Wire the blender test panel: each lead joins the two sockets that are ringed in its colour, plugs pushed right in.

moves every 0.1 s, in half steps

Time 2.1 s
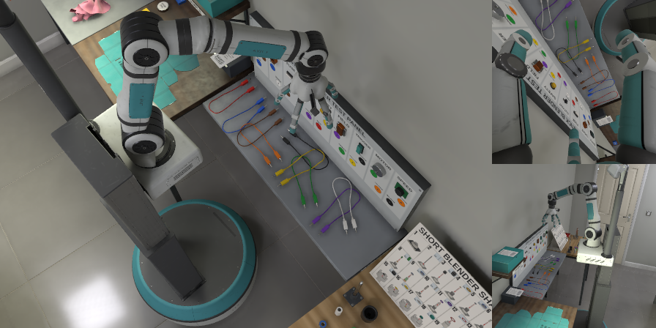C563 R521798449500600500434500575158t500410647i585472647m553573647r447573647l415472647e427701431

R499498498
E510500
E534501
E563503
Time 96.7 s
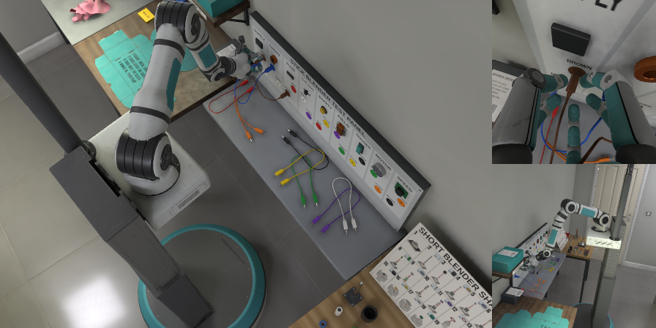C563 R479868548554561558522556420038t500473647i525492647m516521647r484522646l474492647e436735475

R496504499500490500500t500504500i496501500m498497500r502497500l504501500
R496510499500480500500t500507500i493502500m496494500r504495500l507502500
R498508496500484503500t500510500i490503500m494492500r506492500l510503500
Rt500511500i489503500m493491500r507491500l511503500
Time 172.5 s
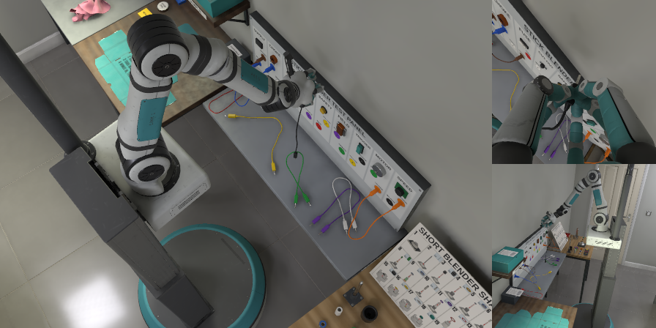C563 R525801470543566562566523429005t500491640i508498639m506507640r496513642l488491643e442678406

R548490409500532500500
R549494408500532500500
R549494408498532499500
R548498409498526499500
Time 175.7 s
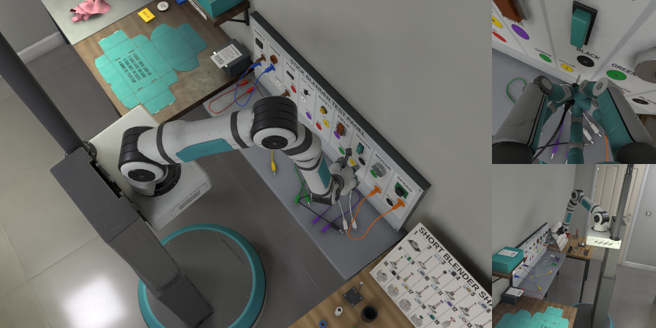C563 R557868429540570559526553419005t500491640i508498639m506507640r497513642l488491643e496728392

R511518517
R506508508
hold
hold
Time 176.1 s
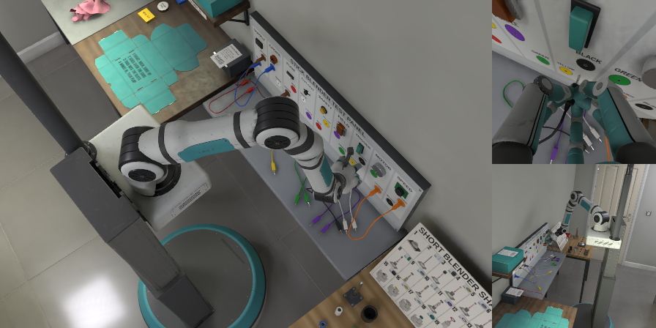C563 R559870430541570559526553419005t500491640i508498639m506507640r497513642l488491643e498731393

hold
hold
R497498500
R496498502
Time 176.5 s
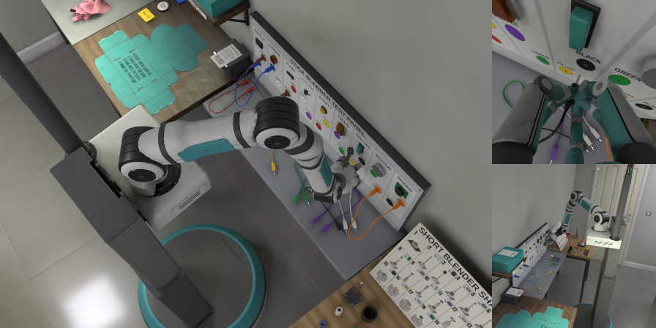C563 R559870431541570559526553419005t500491640i508498639m506507640r497513642l488491643e498731393

hold
hold
hold
hold
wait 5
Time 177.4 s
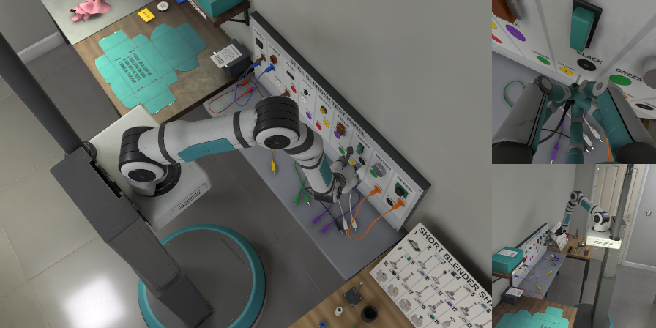C563 R559870431541570559526553419005t500491640i508498639m506507640r497513642l488491643e498731393

R502498504505506494500
R508498506507512488500
R509500508
R509498508501504498500
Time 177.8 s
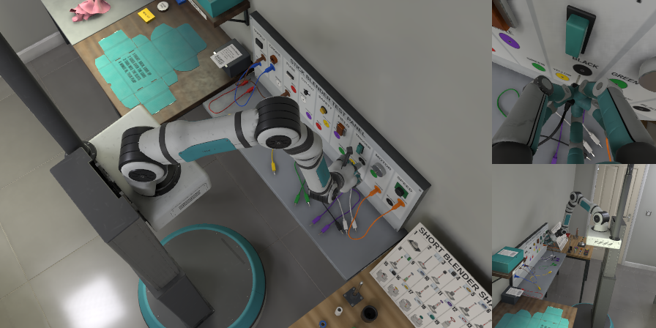C563 R561870432547566559524554420005t500491640i508498639m506507640r497513642l488491643e498732394

R508498506
R506498505
R506498505
R506498505
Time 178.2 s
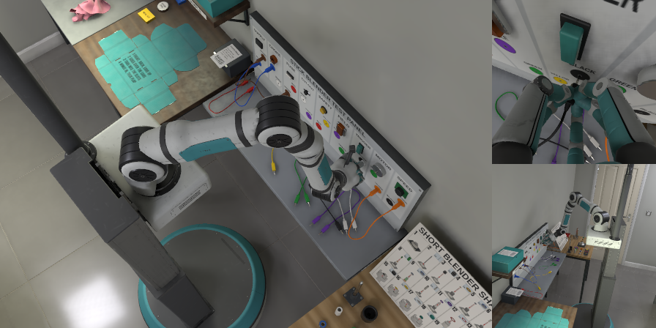C563 R563870434547566559524555420005t500491640i508498639m506507640r497513642l488491643e498733395

hold
hold
hold
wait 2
R503496503
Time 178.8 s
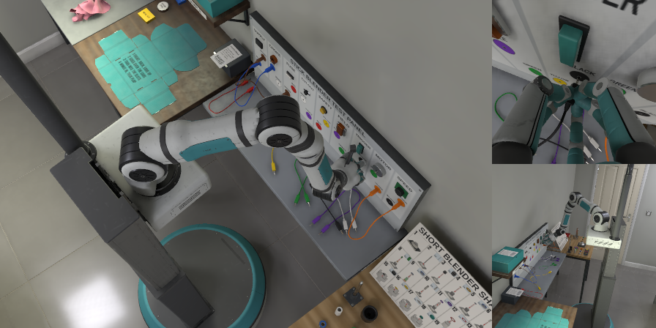C563 R563870434547566559524555420005t500491640i507498639m506507640r497513642l488491643e498733396

R508496506t500520483i472509472m481474470r517468466l533518465
R511498509t500522481i470510469m480473466r518467462l535519461
R514498512i470510468m480472465l536519460
R514498512t500522481r518466462
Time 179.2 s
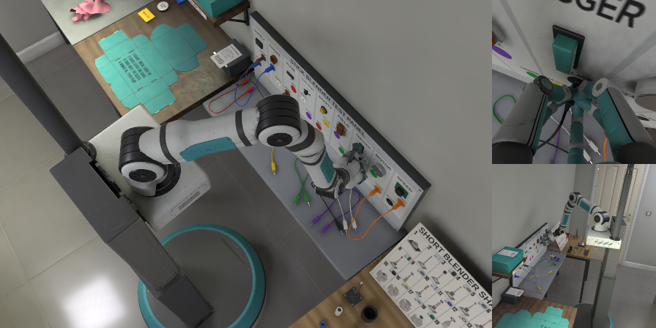C563 R565870435547566559523555420005t500492640i507498639m506508640r497513642l489491642e499734397

R512498510
R515498513
R515498513
R512498510
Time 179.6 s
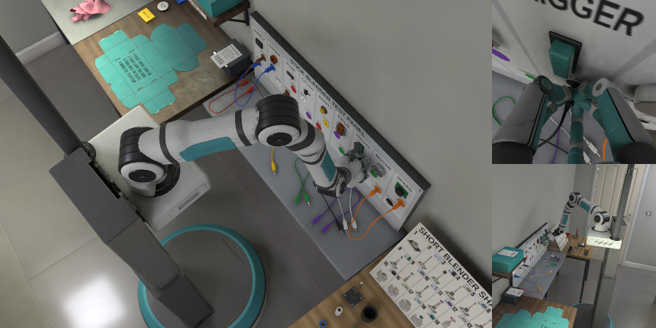C563 R566870436547566558523555419005t500492640i506498639m505508640r497513642l489491642e499734397

R511498509i471509469
R505498504
R499498502
R497498500
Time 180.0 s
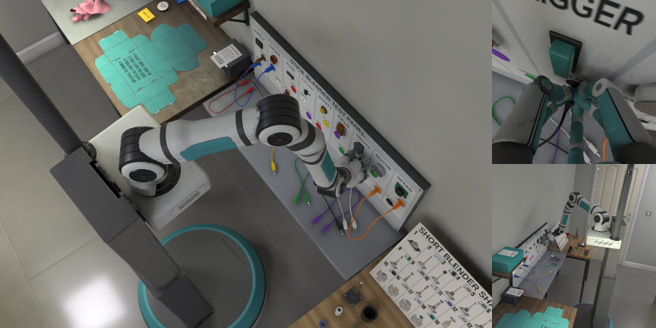C563 R566870436547566559523555420005t500492640i506498639m505508640r497513642l489491642e499734397

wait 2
Rt500519484i474508474m482475471r517470467l532517466
R497498500t500504496i490503492m492489490r507484487l517510486
Rt500486505i513496505m506509503r493504501l493501501
Rt500479507i522493508m512517507r487513505l483498504
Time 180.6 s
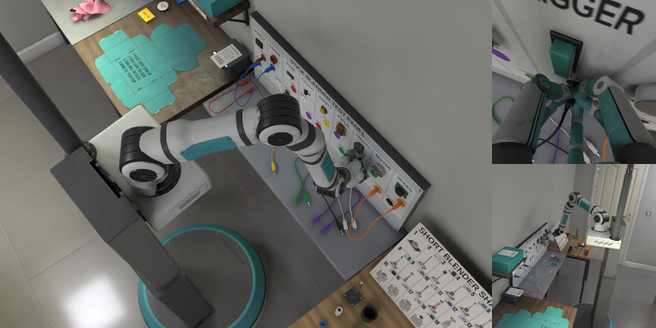C563 R566870436547566559524555420013t500485642i510496640m508510641r495515642l486491643e499734397

Ri520494507l481498504
Ri520494507m508511504r488510504l483499504
Ri520493506r494503501l494501501
Ri521493506r497500500
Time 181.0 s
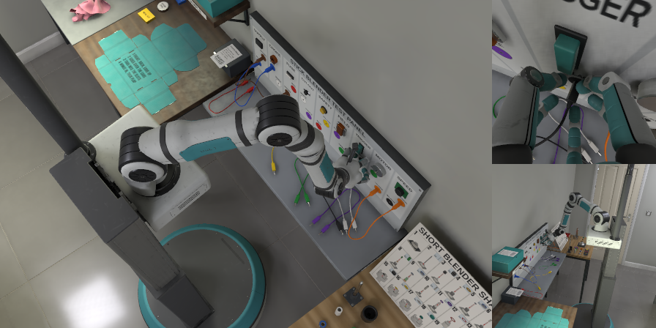C563 R565870435547566559524555420044t500470647i518494643m517524646r482526647l469490647e499734397

R504494501i523492506l502501500
R503494500i524492506
R500488494i524491506
R495482488i523492505
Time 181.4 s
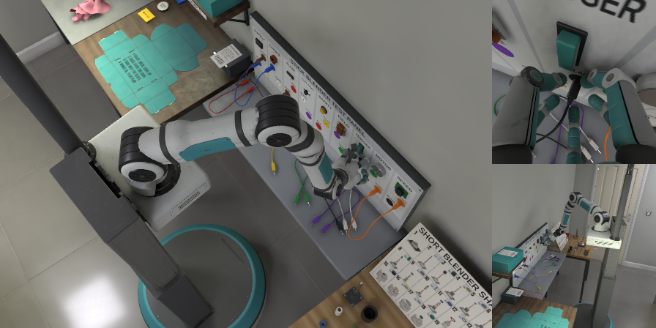C563 R564869434548565559524555420044t500470647i528491646m518524646r482525647l471491647e499734396

R487472478i521492504
R476462467498498499500i515494503
R467456459495498496500i508497502
R461458459491500492500i491503499
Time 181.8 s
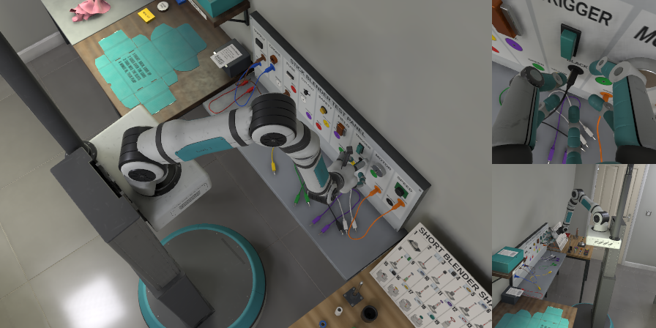C563 R559862427549566557525552419044t500470647i545485650m518524646r482525647l471491647e496726392

R466468469486500488500i485505497
R473480482481500482500i486505497
R478490492477500478500
R481496497476502479500i496502499
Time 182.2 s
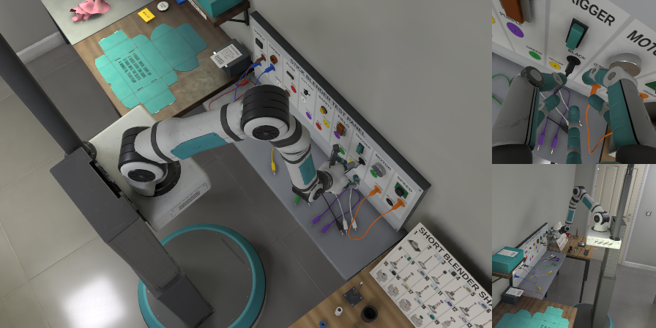C563 R554858423558566548531536412044t500470647i530490647m518524646r482525647l471491647e492719393

R483498496479508482500
R483498496485516487500
R484498491491524492500
R485498490495532496500
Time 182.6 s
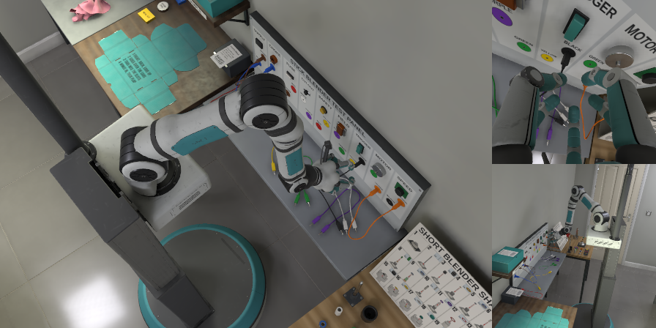C563 R551858421569565532521525405044t500470647i529491647m518524646r482525647l471491647e491717399

R485500490498536499500
R484500491497538500500
R486500491498538499500
R485500490500538500500
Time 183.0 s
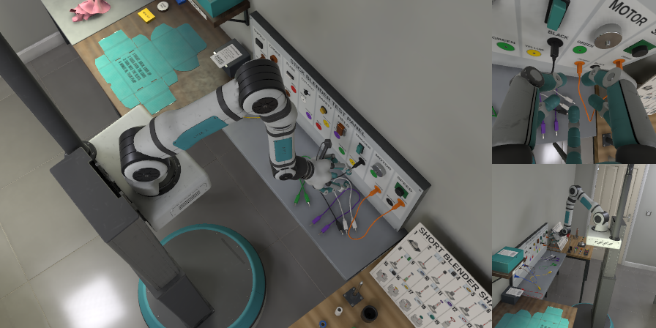C563 R548859419575565512494524403044t500470647i529491647m518524646r482525647l471491647e490717408

R486500488500538500500
R488498490500538500500
R488500490500538500500
R488500490500538500500
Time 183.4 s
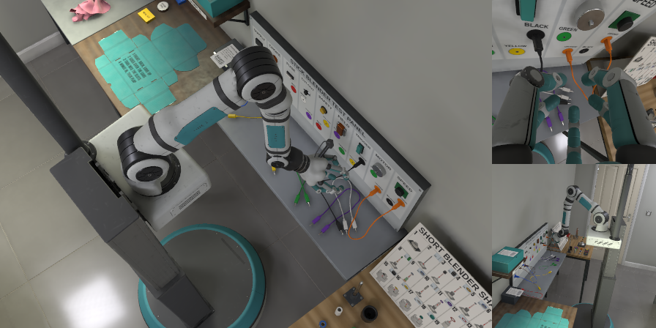C563 R546859416575565491468524408044t500470647i529491647m518524646r482525647l471491647e487717417

R486500488500538500500
R485500487500538500500
R482500485500538500500
R479500485499536502500
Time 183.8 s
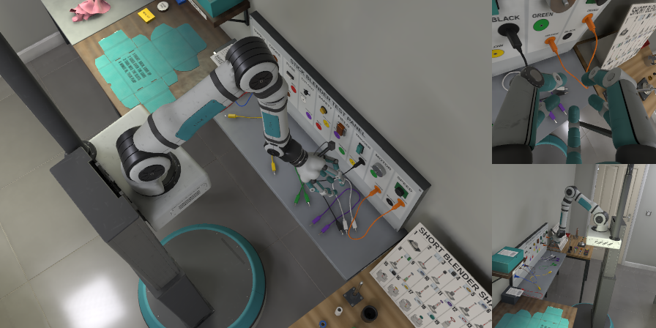C563 R543859413569566471444524421044t500470647i529491647m518524646r482525647l471491647e485717424

R479500485499536502500
R480500483500538500500
R480502483500538500500
R479506482500538500500
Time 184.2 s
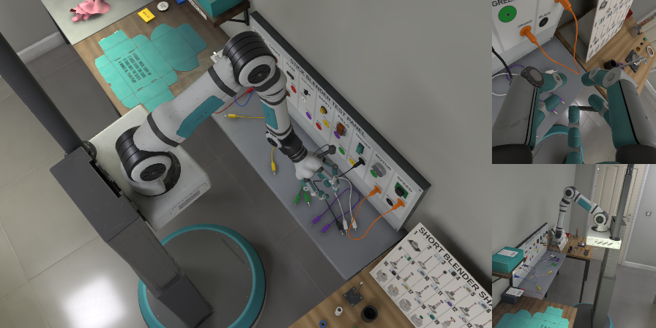C563 R538860410559566453424524439044t500470647i529491647m518524646r482525647l471491647e483718429

R476514479500538500500
R474526478500538500500
R472540477500536500500
R468554476499536502500
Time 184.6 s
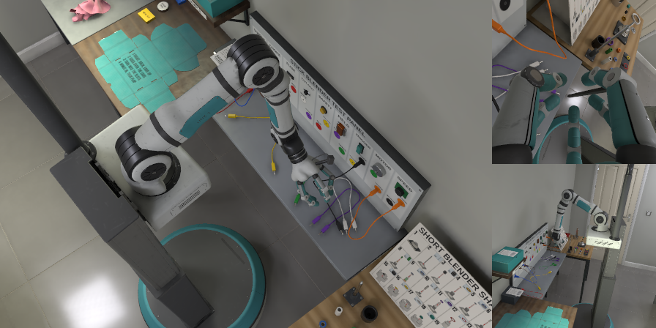C563 R532867405543566439410524462044t500470647i529491647m518524646r482525647l471491647e485725432

R470564477499534502500
R474572478500530500500
R480580483500522500500
R486590488500514500500
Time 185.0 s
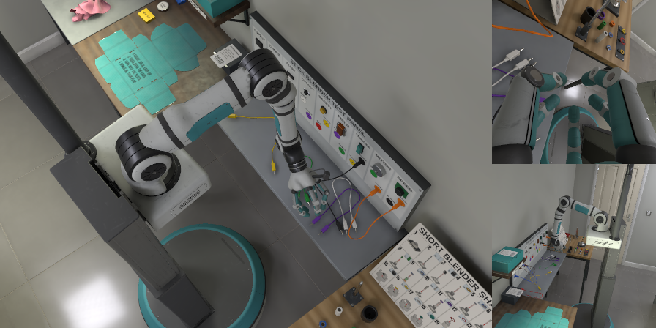C563 R527884401530566431405523481044t500470647i529491647m518524646r482525647l471491647e490740434

R494596492501508498500
R500596497
R510584501504500501500
R521564502506498502500
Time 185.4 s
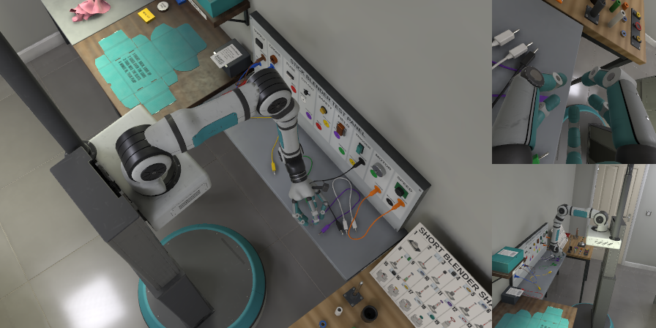C563 R528903400528567431404523484044t500470647i529491647m518524646r482525647l471491647e493760435

R537540502509500502500
R550518506512500505500
R559504508513498506500
R562498507515498504500
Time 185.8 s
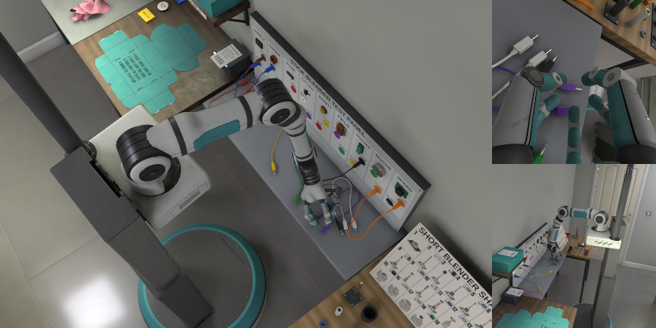C563 R539908402526573436403521485044t500470647i529491647m518524646r482525647l471491647e495764430

R560494506515500504500
R556492505515500504500
R547494506512500505500
R536496504507500504500
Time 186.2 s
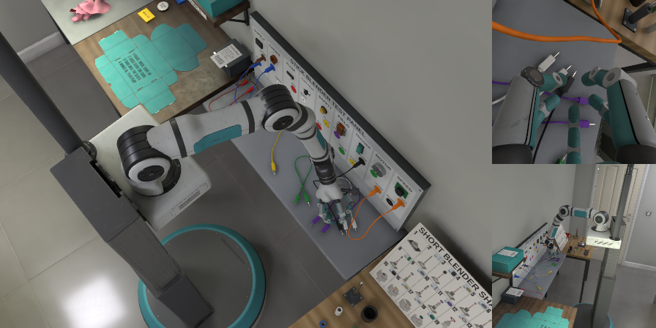C563 R551907404523579443403519487044t500470647i529491647m518524646r482525647l471491647e497764425

R521496502504500501500
hold
hold
hold
hold
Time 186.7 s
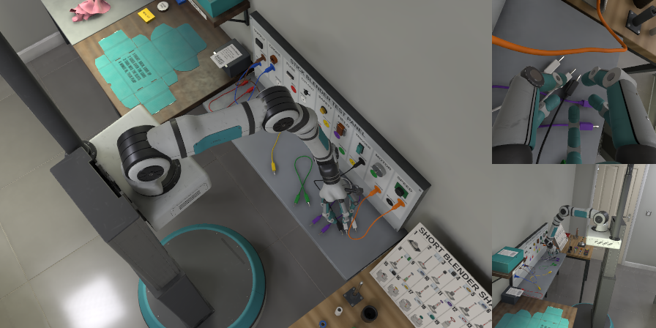C563 R552907404523580444403519487044t500470647i529491647m518524646r482525647l471491647e498764424

R498510490504498501500
R497522482506498502500
R495528478506498502500
R497526482506496502500
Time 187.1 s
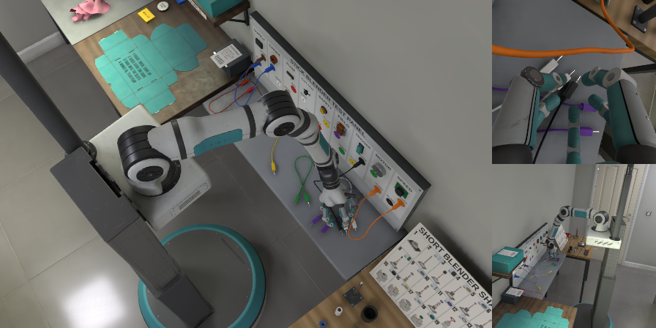C563 R552910402522582447402518487044t500470647i529491647m518524646r482525647l471491647e499766421

R499522489
R498518496
R498512496
R501506493
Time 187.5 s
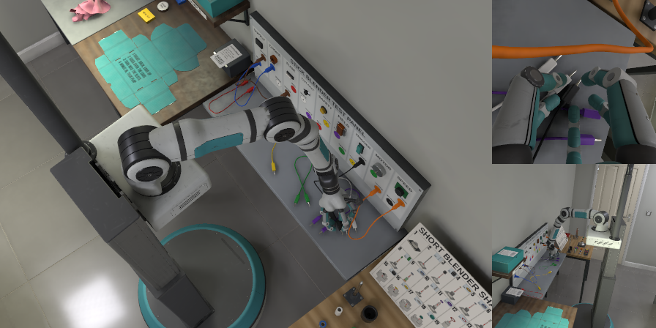C563 R552915400522583449403517486044t500470647i529491647m518524646r482524646l471491647e499770420

R501504490
R502504488
R502504491
R501504493
